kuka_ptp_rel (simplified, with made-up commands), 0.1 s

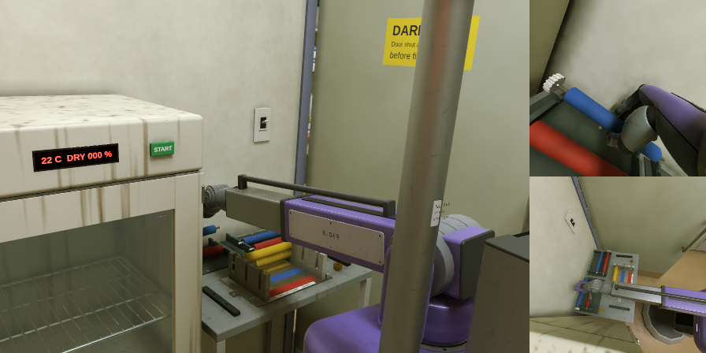R joints -8 82 224 4 -32 -5, 888 145 70, 21 4 -98, 96 18 22, 22, tips 15 25 122, 23 62 123, 5 62 122, -8 29 71, -17 31 61. Torso joints 695. Base. Camera -418 602 652, 84 -47 -26, -48 -88 5

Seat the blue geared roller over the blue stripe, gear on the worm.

PTP_REL {A1 0.69, A2 -0.29, A3 -25.4, A4 -0.84, A5 2.51, A6 1.89}
GRIP(6.8)
SET_ring({ring_x 0.1, ring_y -0.5, ring_z -1.7})
SET_little({little_x -0.3, little_y -0.1, little_z -1.3})
